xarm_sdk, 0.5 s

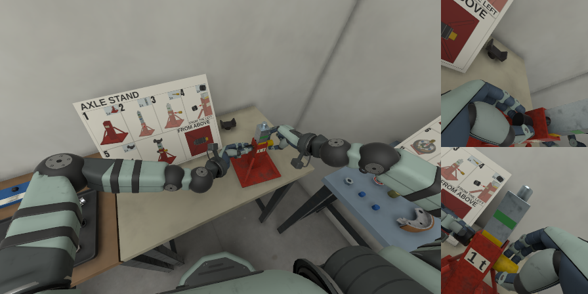R 464 -244 130, 34 39 -86, 90 13 42, 19, tips 13 22 105, 21 54 105, 5 54 105, -8 32 49. L 459 -162 126, 12 -99 4, -86 -8 51, 18, tips 12 -22 105, 18 -51 106, 3 -53 105, -9 -34 55. Base. Camera 129 -15 556, 62 -11 -77, -17 -99 0
right.set_servo_cartesian([464.1, -243.8, 129.6, 153.9, -17.6, 106.8])
right.set_gripper_position(201)
right.move_thumb(12.8, 22.3, 104.7)
right.move_index(20.5, 54.1, 105.3)
right.move_middle(5.0, 53.9, 105.2)
right.move_ring(-8.4, 31.7, 49.0)
left.set_servo_cartesian([458.8, -162.2, 126.0, 85.1, -59.5, 11.3])
left.set_gripper_position(186)
left.move_thumb(12.4, -21.8, 105.4)
left.move_index(17.8, -51.3, 105.9)
left.move_middle(3.1, -52.6, 105.2)
left.move_ring(-8.8, -33.6, 55.1)
base.move(0.0, 0.0, 0.0)

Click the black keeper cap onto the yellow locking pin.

right.set_servo_cartesian([457.8, -262.6, 173.9, 155.1, -15.2, 110.0])
right.set_gripper_position(447)
right.move_thumb(12.8, 10.2, 104.1)
right.move_index(20.0, 68.3, 105.4)
right.move_middle(5.0, 68.5, 105.3)
right.move_ring(-8.4, 33.3, 54.2)
left.set_servo_cartesian([453.5, -106.8, 124.3, 85.1, -59.6, 11.3])
left.set_gripper_position(427)
left.move_thumb(12.3, -11.4, 104.2)
left.move_index(19.0, -66.7, 104.9)
left.move_middle(4.6, -66.9, 105.2)
left.move_ring(-8.7, -33.0, 54.4)
base.move(0.1, -0.2, 0.0)
